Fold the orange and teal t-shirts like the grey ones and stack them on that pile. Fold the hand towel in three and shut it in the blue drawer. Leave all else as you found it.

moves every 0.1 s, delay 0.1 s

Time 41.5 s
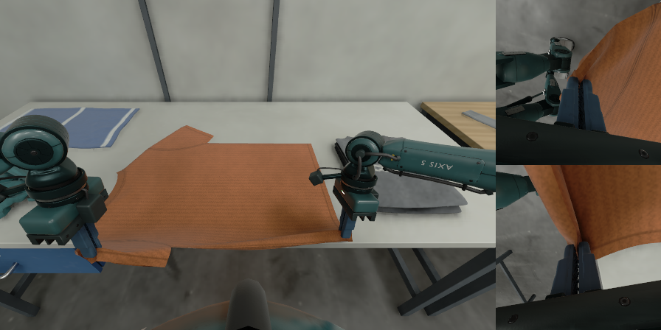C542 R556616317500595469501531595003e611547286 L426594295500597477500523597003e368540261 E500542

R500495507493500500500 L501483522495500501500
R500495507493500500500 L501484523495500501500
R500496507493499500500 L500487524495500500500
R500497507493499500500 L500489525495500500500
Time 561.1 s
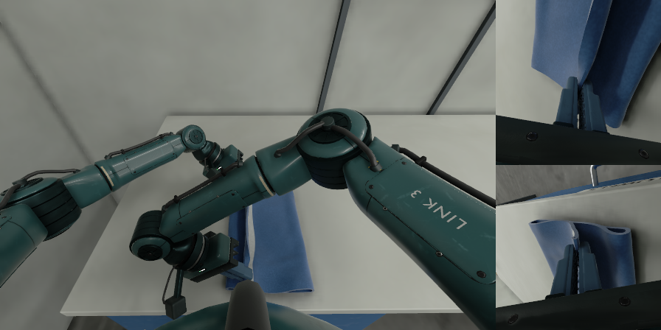C542 R497618295568574500426568500004e526542304 L496618359568573500427568500004e415568300 E500542

R498503500500500506513 L498503500500500507510
R500501500500500508500 L499500500500500508500
R500501500500500508519 L499501500500500508516
R499500500500500508500 L499500501501500508500
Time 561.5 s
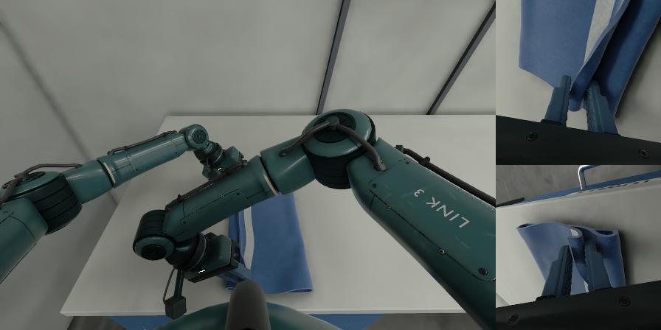C542 R496620295561579500421561500020e528542306 L495620359561579500421561500020e417566301 E500542

R498500500500500508508 L499500500501500508508
R499500500500500509500e513494504 L499500500500500509500
R500501500500500511507 L498501501500500511507
R499501500500500512500 L498500501500500512500
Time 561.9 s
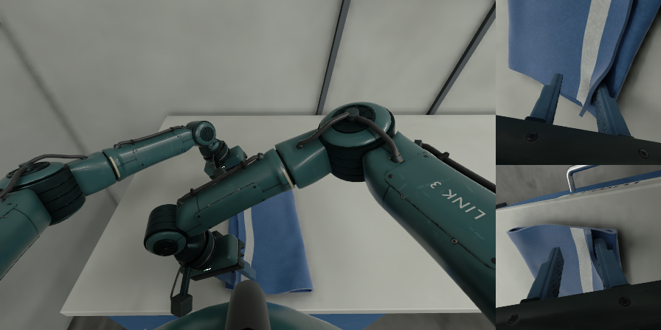C542 R495620295551586500414551500037e534541307 L495620359551586500414551500037e419562303 E500542

R499501500499501511500 L498500500501500511500
R499500500500500507500 L499500500501500507500
R500500500500500502500
hold
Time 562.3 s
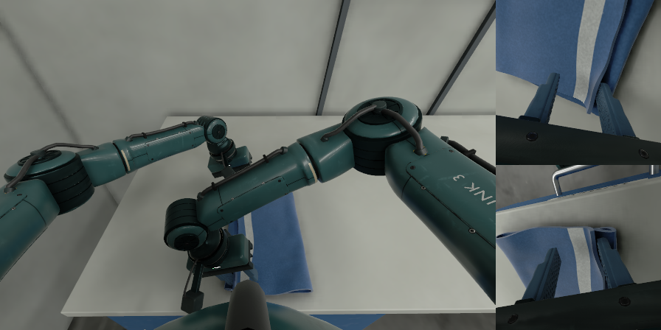C542 R495621295537593500407537500044e541540309 L494621359538593500407538501044e423559305 E500542

hold
R500500500
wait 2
L500500499
hold
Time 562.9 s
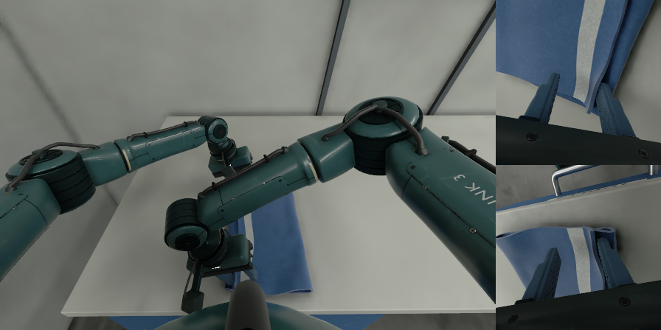C542 R495621295538593500407538500044e542540309 L494621359537593500407537501044e424559305 E500542

hold
hold
R491500500500500501500 L491500500499500501500
R481500500500500502500 L481500501499500502500
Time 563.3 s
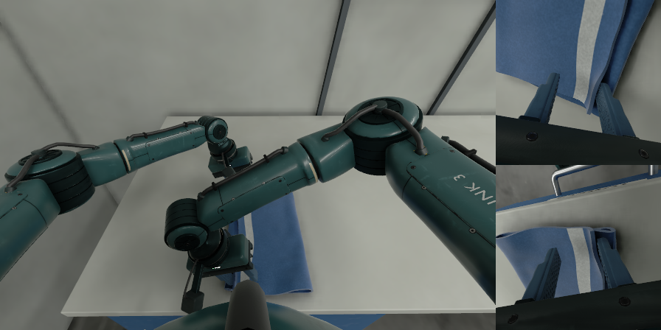C542 R495621295538593500407538500044e542540309 L494621359537593500407537501044e423559305 E500542

R476500499500500502500 L477500501500500502500
R477500500500500503500 L477500500501500502500
R478498500500500505500 L477498500500500504500
R477496500500500506500e492497498 L477496501500499506500
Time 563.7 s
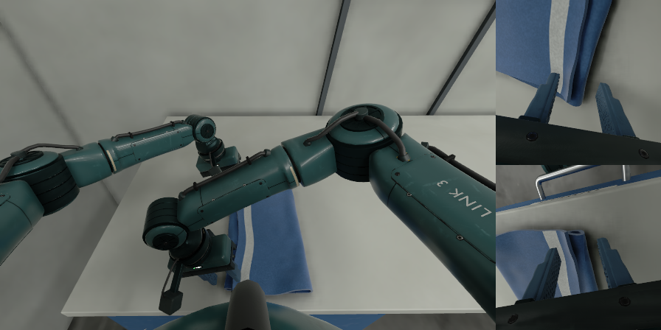C542 R485621295534594500406534500044e536542308 L484621359534594500406534500044e418558304 E500542

R476495500500500507500 L477495501500500507500e492490501
R478494501500500507508 L477494499500501508505e491487500
R487489504500500507500 L476487493501503508500e485486497
R497484507500500507514 L476481486501507507506e479484494
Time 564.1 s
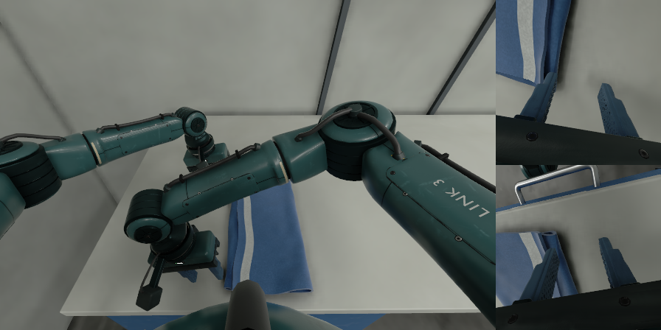C542 R476617295524597499403524500051e532540307 L474617358524597500403524501049e413553304 E500542

R501481508500500508500 L475477483501509507500
R502481508500500507509 L475478482501509507505
R502481509500500507500 L475477483501509507500
R501483508500500506500 L477478484501509507500
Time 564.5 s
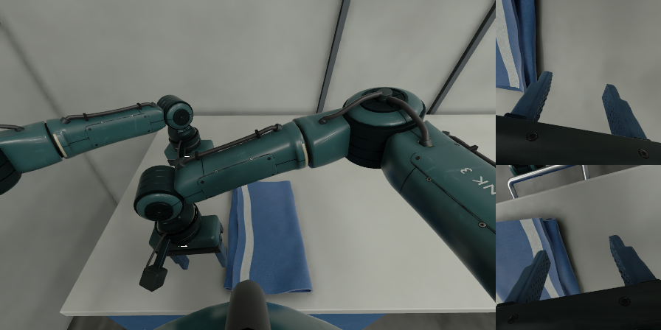C542 R476609298514599500401514500070e539537309 L464608351514599500402514514060e404547300 E500542

R501489505500500504500 L486486490
hold
hold
hold
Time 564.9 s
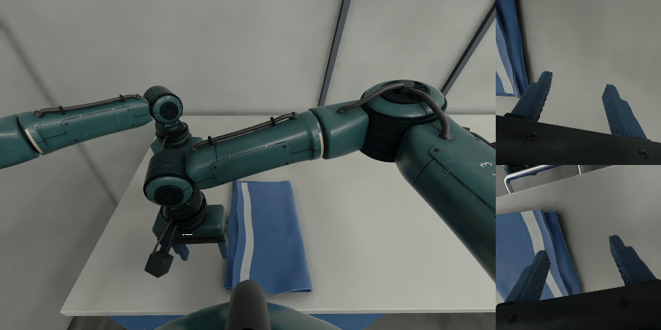C542 R476606300509600500400509500070e544535309 L459603347509600500403509521060e399543298 E500542

hold
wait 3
R500500499
hold
hold
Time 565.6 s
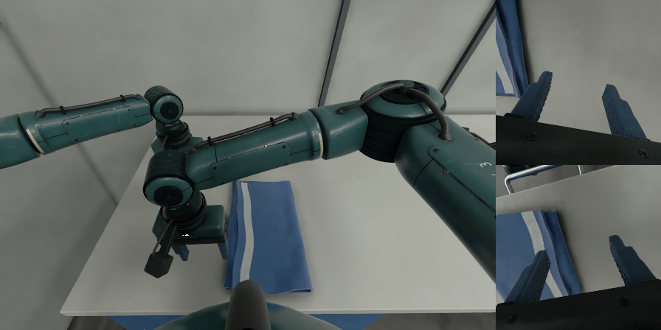C542 R476606300509600500400509500070e544535309 L459603347509600500403509521060e399543298 E500542

hold
R515497499500495501500 L506501497500507502505
R531494498500490502500 L511502495501513503510
R538493499500489503500 L515502494501515503500
R537493498499489502500e542491499 L514502494500515502505
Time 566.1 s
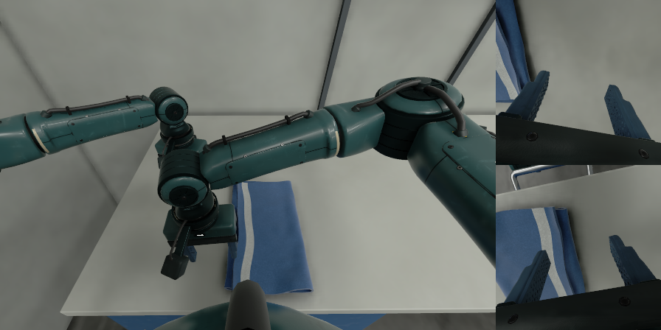C542 R483604299507600500401507493070e551534310 L461604346507600500405507530070e401543299 E500542

R537493498499489502500e542492496 L513502494500516502500
R537494498500488502500e541492493 L513503494501516502505
R537494497499488502500 L514503494501515503500
R537492498499488502500 L514502495500515503505
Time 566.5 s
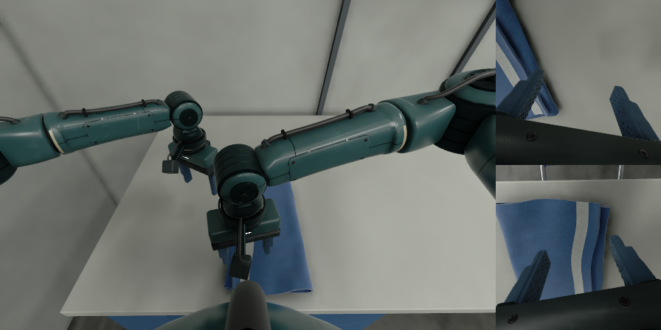C542 R499601299503600501403503476070e569530308 L467605344504600499414504551080e405543301 E500542

R537493498499489502500 L514501494500515502500
R537494498500489501497 L515502494500515502504e512498505
R535494498500487501497 L517504492500516502500e512497505
R533495500500485500500 L520507491500516501504
